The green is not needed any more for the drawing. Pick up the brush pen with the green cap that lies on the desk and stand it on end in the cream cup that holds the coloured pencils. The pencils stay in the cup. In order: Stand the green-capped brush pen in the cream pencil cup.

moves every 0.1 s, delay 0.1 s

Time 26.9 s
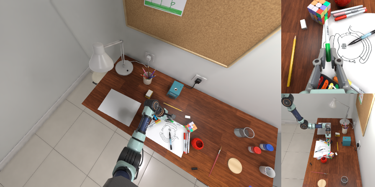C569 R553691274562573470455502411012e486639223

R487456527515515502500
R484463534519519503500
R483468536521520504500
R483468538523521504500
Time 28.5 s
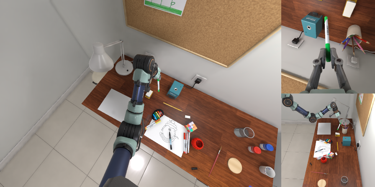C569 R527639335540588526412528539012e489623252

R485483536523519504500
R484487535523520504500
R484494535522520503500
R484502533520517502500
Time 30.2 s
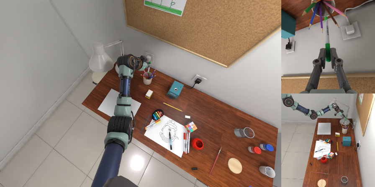C569 R516647361553570548438494578012e479618259

R499533500498497499500
R500532500
R500528499
R500524499
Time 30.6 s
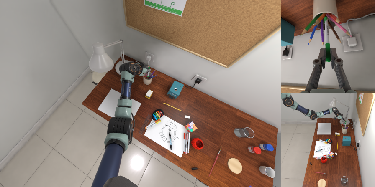C569 R515662361552571547435497576012e479619257

R500523500
R500522500
R500520500
R499517500
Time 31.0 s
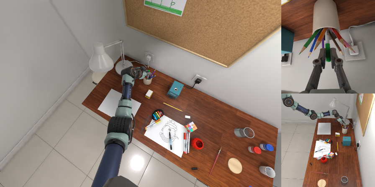C569 R515672361552571547435497576012e479619258

R499514500
R500511500
R500505500
hold
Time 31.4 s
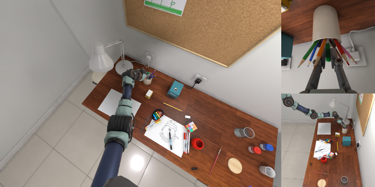C569 R515677361552571548435497576012e479617259

hold
R500500500500500500510
hold
hold
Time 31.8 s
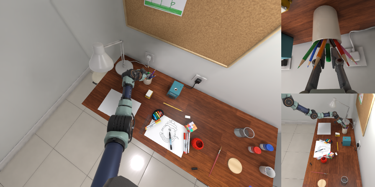C569 R515677361552571548435496576019e479617260

hold
R500499499
R497493497
R492485492
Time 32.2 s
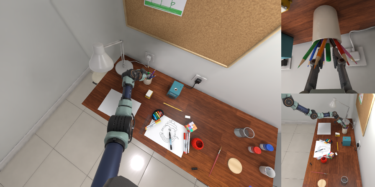C569 R515677361552571548435496576022e479618259

R486474487
R481466482
R479462481
R479462480
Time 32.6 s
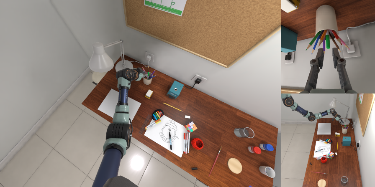C569 R508664355552571548435496576022e477625252

R484470484
R489480490
R494490496
R498497498
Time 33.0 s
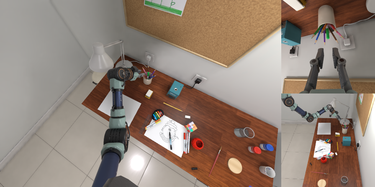C569 R502653349552571548435496576022e473629246

hold
hold
hold
hold
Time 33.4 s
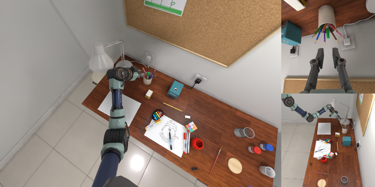C569 R502653349552571548435496576022e473629246

hold
hold
hold
hold
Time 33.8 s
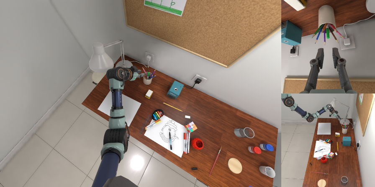C569 R502653349552571548435496576022e473629246

hold
hold
hold
hold
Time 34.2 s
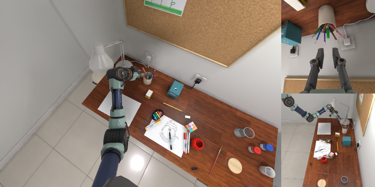C569 R502653349552571548435496576022e473629246

done
